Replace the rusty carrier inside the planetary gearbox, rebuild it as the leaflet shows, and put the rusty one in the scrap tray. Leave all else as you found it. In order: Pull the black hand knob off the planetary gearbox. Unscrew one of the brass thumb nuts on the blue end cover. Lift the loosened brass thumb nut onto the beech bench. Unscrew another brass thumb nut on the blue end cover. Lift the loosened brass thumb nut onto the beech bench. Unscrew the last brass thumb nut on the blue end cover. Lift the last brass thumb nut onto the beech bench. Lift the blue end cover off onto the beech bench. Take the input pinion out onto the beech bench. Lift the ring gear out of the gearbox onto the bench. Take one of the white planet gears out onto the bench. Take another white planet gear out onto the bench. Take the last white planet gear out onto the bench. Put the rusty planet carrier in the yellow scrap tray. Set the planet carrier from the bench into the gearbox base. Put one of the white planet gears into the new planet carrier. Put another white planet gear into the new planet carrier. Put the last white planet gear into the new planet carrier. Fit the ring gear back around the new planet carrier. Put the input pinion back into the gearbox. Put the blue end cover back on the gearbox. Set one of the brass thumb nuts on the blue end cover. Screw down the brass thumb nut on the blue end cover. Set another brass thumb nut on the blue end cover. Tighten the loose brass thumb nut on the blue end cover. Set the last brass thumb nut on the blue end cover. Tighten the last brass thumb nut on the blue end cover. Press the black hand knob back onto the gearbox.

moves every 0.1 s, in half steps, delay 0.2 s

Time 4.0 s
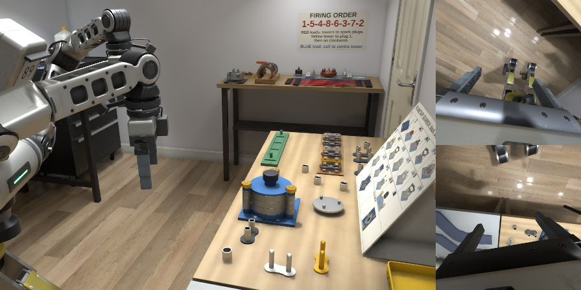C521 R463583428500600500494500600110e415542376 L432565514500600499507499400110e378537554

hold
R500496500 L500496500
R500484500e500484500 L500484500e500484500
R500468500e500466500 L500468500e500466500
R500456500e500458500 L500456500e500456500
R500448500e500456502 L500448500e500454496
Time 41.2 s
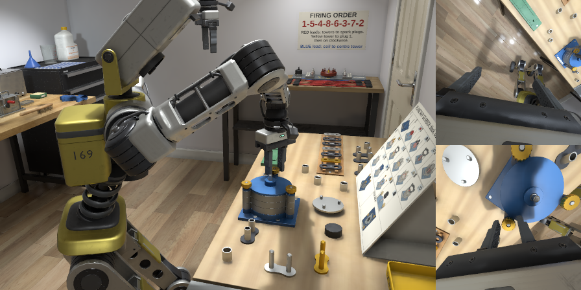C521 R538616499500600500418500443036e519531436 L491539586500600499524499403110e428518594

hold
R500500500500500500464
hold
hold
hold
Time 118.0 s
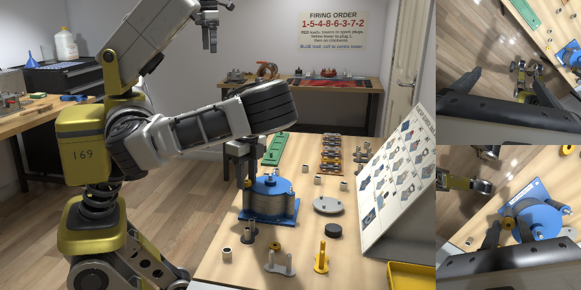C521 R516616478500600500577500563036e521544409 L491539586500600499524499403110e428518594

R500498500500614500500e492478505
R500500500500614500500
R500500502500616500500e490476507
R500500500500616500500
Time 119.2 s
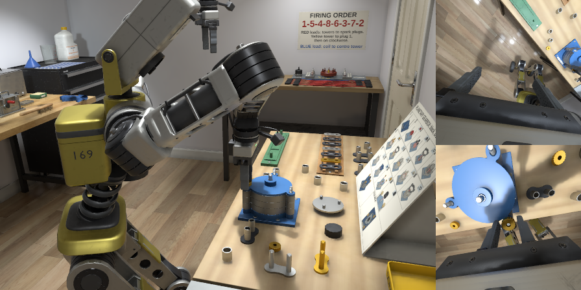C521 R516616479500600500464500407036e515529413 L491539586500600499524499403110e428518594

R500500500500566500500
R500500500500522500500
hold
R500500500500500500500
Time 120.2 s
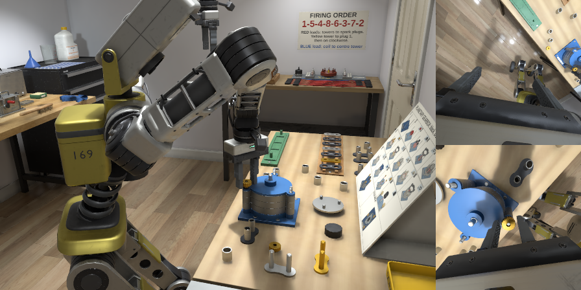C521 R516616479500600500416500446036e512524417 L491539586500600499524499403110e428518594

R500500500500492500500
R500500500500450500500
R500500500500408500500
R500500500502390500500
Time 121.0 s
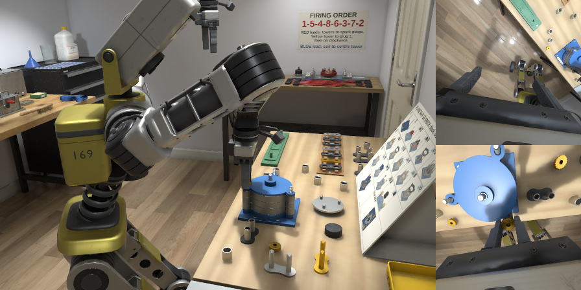C521 R516616478500600500481500402026e515530413 L491539586500600499524499403110e428518594

R500500500500386500500e509520491
R500500500500386500500
R500500500500386500500
R500500500500386500500e508520493
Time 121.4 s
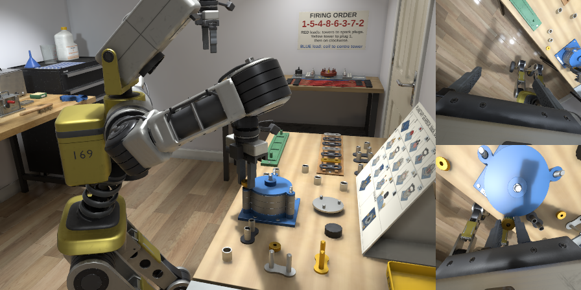C521 R516616478500600500571500430026e518535411 L491539586500600499524499403110e428518594

R500500500500384500500
R500500500500384500500
R500500500500386500500e506516496
R500500500500386500500
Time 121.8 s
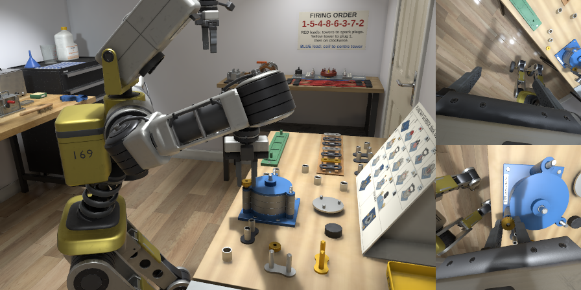C521 R516616478500600500600500510026e520540409 L491539586500600499524499403110e428518594

R500500500500386500500
R500500500500384500500e504516498
R500500500500384500500
R500500500500386500500
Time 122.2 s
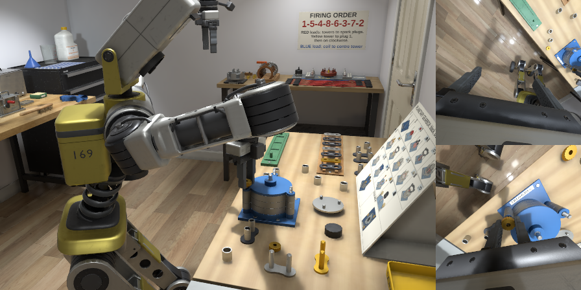C521 R516616478500600500565500576026e521545408 L491539586500600499524499403110e428518594

R500500500500386500500e504512500
R500498500500386500500
R500496500500384500500
R500496500500384500500e502510500
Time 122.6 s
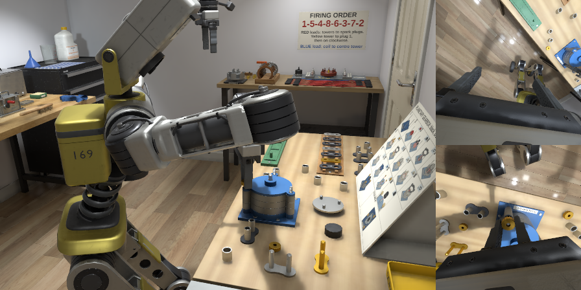C521 R516615479500600500473500596026e522548408 L491539586500600499524499403110e428518594

R500498500500394500500
R500498500500434500500
hold
hold
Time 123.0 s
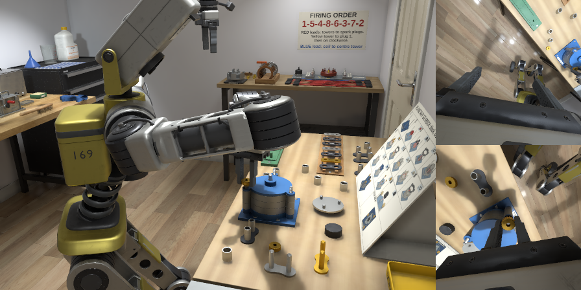C521 R516615479500600500412500547026e523550407 L491539586500600499524499403110e428518594

R500500500500500500500
hold
R500498500
R500484500
R500470500
R500466500500504500500
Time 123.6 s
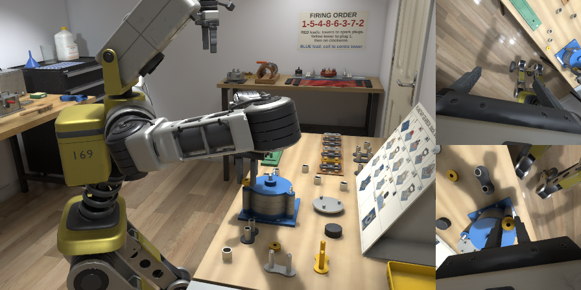C521 R516614478500600500410500544026e523551407 L491539586500600499524499403110e428518594

R500470500500510500500
R498476498500522500500
R496484496500534500500e492480497
R496490494500550500500
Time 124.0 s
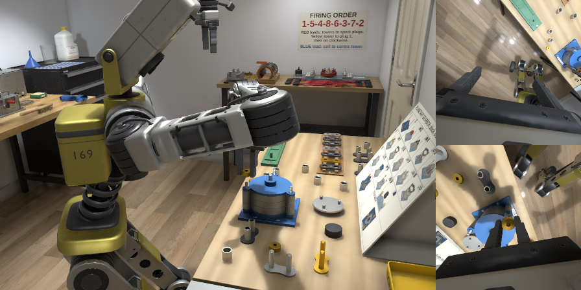C521 R516607478500600500413500549026e522548407 L491539586500600499524499403110e428518594

R495492492500566500500
R493498490498578500500
R491502489498586500500e491484493
R489504489500590500500e489482489
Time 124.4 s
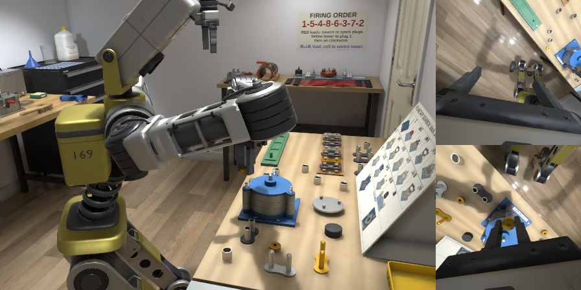C521 R515605477500600500441500581026e520545405 L491539586500600499524499403110e428518594

R489508487502592500500e487486489
R489512487500592500500e491492489
R489512485500592500500e491492489
R489516485500590500500e491490489
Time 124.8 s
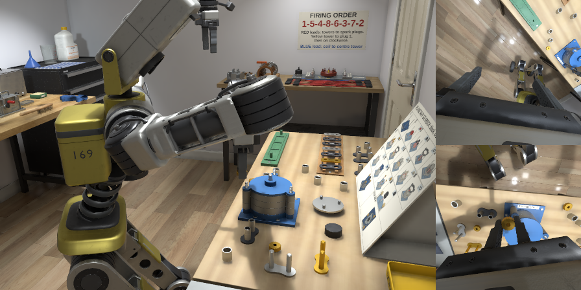C521 R513607474500600500506500600026e518541403 L491539586500600499524499403110e428518594

R489520483500590500500e491492489
R487524483500592500500e491494491
R487526485500592500500e493496492
R489526487500592500500e496498494
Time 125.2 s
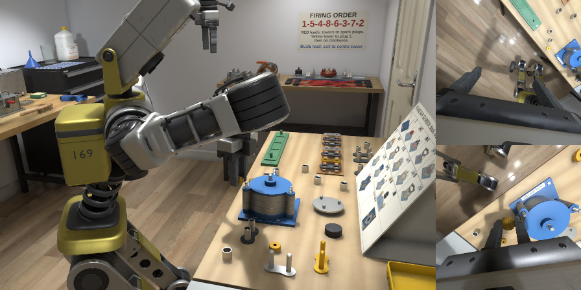C521 R510611471500600500569500573026e516540401 L491539586500600499524499403110e428518594

R491528487500592500500e498498496
R493532490500590500500
R493534492500590500500
R496534494500592500500e505502510
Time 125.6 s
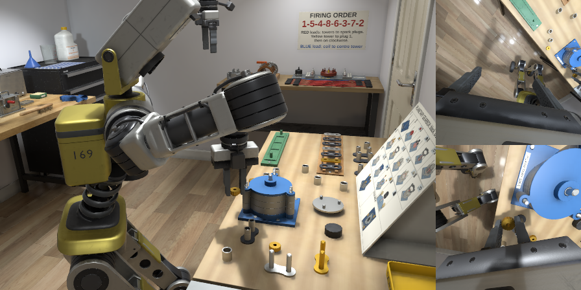C521 R508617468500600500599500511026e515539400 L491539586500600499524499403110e428518594

R496536496500592500500e507502511
R498534498500592500500e507504513
R500532500500588500500e509504513
R502528500500580500500e509506513
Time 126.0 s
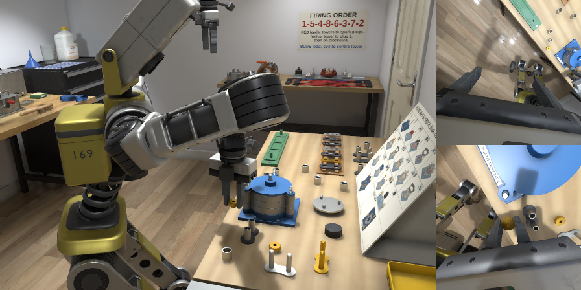C521 R507625467500600500583500445026e516540401 L491539586500600499524499403110e428518594

R500526500500570500500
R500524500500554500500
R500522500500538500500e510522503
R500522500500524500500e510528499
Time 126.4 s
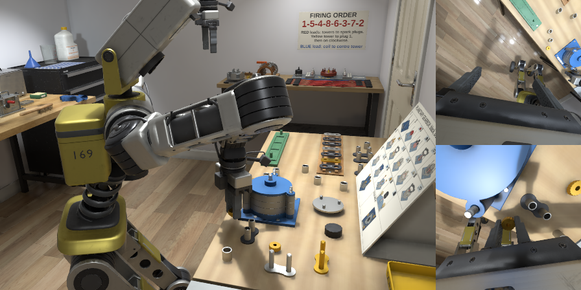C521 R507631467500600500545500410026e518541404 L491539586500600499524499403110e428518594

R500522500500512500500e510528499
R500520500
R500516500
hold
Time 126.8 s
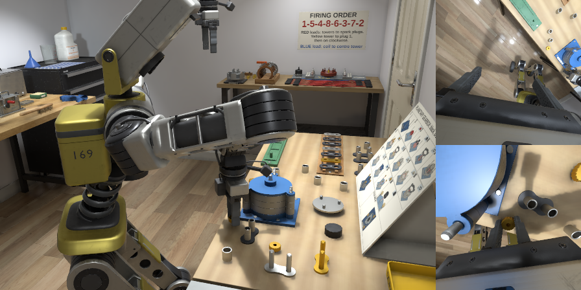C521 R507636467500600500525500403026e520547404 L491539586500600499524499403110e428518594

R500502500
hold
hold
R500502500500500500520
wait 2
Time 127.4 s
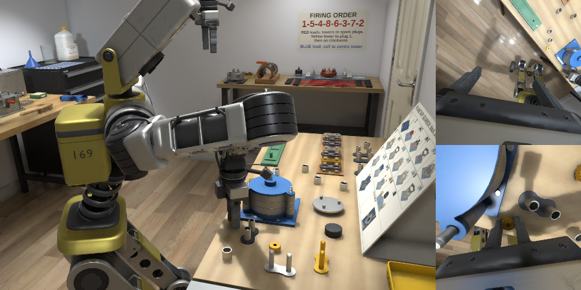C521 R507638467500600500525500403026e521548405 L491539586500600499524499403110e428518594

hold
R500490500
R500476500
R500458500500490500500
